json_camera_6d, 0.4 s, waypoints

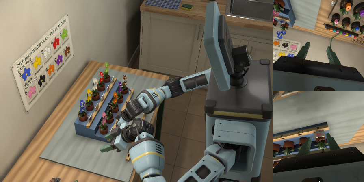R -111 199 1575, -50 54 68, -29 63 -72, 53. L -132 225 1235, -74 37 56, -22 64 -73, 59. Base. Camera 2124, 2 -75 -66
{"right": {"position": [-0.111, 0.199, 1.575], "rotation": [0.817, 0.554, 0.158, -0.290, 0.633, -0.718], "gripper": 0.053}, "left": {"position": [-0.132, 0.225, 1.235], "rotation": [0.629, 0.669, 0.396, -0.225, 0.644, -0.731], "gripper": 0.059}, "base": [0.000, 0.000, 0.000]}

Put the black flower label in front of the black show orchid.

{"right": {"position": [-0.019, 0.196, 1.553], "rotation": [0.812, 0.561, 0.159, -0.299, 0.635, -0.712], "gripper": 0.053}, "left": {"position": [-0.132, 0.225, 1.235], "rotation": [0.630, 0.669, 0.396, -0.224, 0.644, -0.731], "gripper": 0.059}, "base": [0.000, 0.000, 0.000]}
